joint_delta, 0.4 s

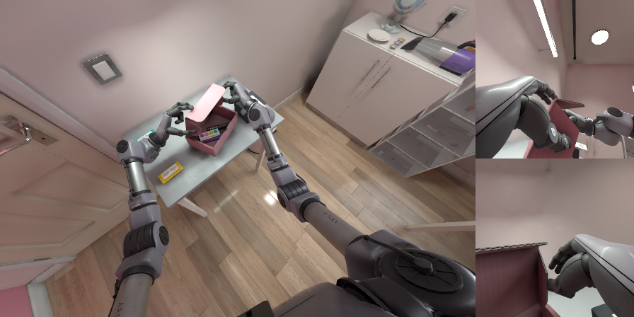R joints 32 4 78 52 -28 0, 759 -190 150, 61 66 -43, 75 -32 58, 18, tips 15 30 124, 22 63 125, 5 63 125, -11 40 66, -27 38 59. L joints 44 -2 55 104 -70 -46, 650 -25 180, -11 -98 -18, -62 21 -75, 73, tips 15 -3 124, 24 -90 126, 5 -92 125, -11 -40 66, -27 -38 59. Torso joints 456. Base. Camera 216 -25 668, 39 -17 -90, -41 -91 0

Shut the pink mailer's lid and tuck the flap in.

R472518509548510466501t501500500i500500500m500500500r500500499l500500499 L460476594401468425486t499496500i500500500m500502500r500499500l500500499 B500500500
